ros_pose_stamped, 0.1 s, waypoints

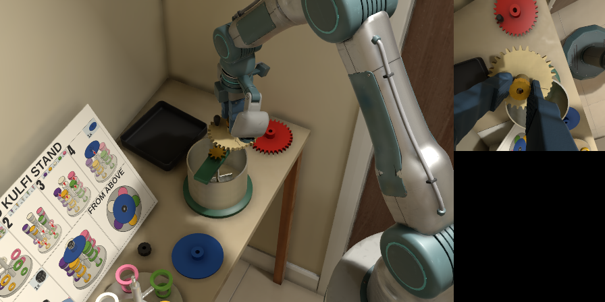R 557 -138 176, 1 0 -100, -89 47 0, 27. Camera -70 607 1234, 43 -49 -76, -75 -66 0
pose: {position: {x: 0.5565, y: -0.1381, z: 0.1764}, orientation: {x: -0.517, y: 0.856, z: 0.000, w: 0.003}}
gripper: {position: 0.0265}

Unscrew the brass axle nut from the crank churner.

pose: {position: {x: 0.5553, y: -0.1431, z: 0.1760}, orientation: {x: -0.723, y: 0.691, z: -0.003, w: 0.000}}
gripper: {position: 0.0000}
